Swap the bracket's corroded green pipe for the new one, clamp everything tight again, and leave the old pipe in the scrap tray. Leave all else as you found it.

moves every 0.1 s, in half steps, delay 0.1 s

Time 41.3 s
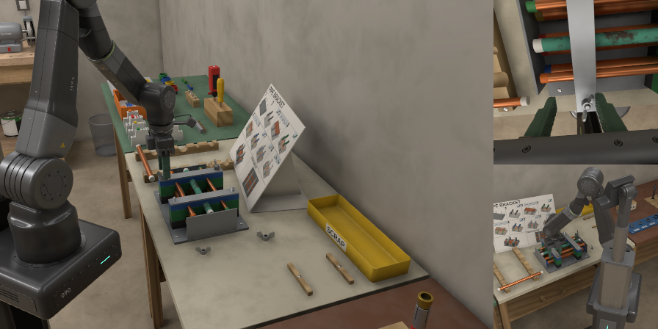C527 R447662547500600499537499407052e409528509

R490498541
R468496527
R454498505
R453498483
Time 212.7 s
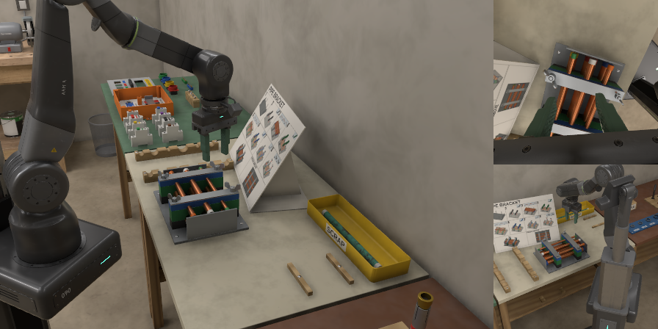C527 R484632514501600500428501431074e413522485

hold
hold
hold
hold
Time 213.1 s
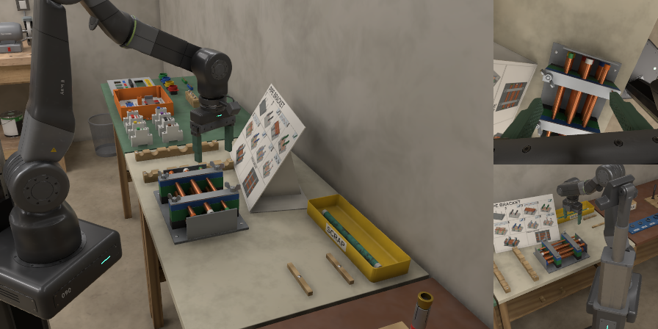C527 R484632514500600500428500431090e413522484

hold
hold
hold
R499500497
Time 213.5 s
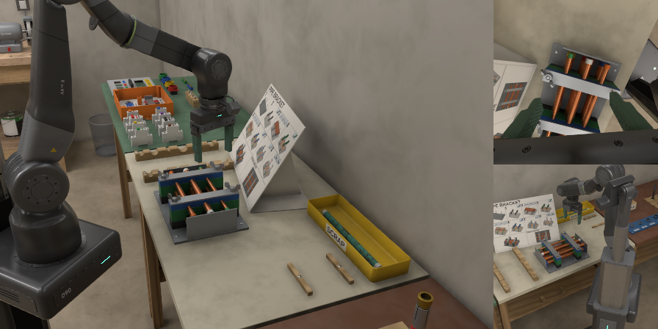C527 R484632514500600500428500431090e413522485

hold
hold
hold
hold
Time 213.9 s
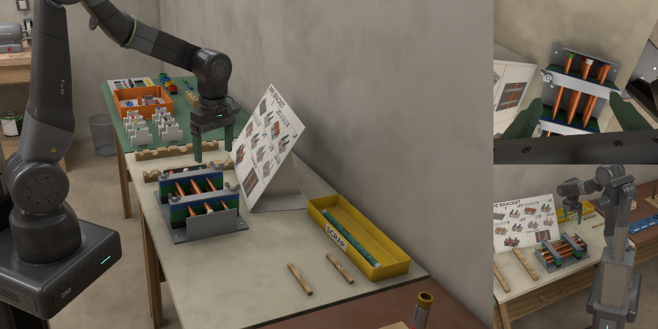C527 R484632514500600500428500431090e413522485

done
